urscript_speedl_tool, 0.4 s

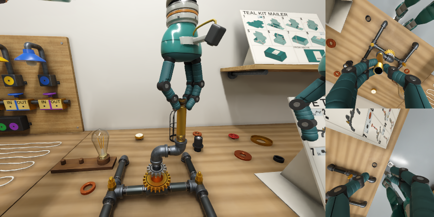R 260 90 158, 0 100 0, 46 0 -89, 47, tips 0 -32 145, 12 31 147, -12 31 146. L 41 56 266, 3 100 0, -83 3 -56, 10, tips 0 14 144, 12 -13 147, -12 -13 146. Base. Head 14 15. Camera 314, 0 25 97, 100 0 0

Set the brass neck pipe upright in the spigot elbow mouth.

speedl(in_tool([0.000, 0.000, 0.000, 0.00, 0.00, 0.00]), a=5) # right
rq_move(161) # right
set_thumb([0.000, 0.000, 0.000]) # right
set_index([0.000, 0.000, 0.000]) # right
set_middle([0.000, 0.000, 0.000]) # right
speedl(in_tool([-0.005, -0.002, 0.001, -0.03, 0.05, 1.87]), a=5) # left
rq_move(255) # left
set_thumb([0.000, 0.000, 0.000]) # left
set_index([0.000, 0.000, 0.000]) # left
set_middle([0.000, 0.000, 0.000]) # left
set_base([0.000, 0.000, 0.000])
set_head([0.00, 0.00])
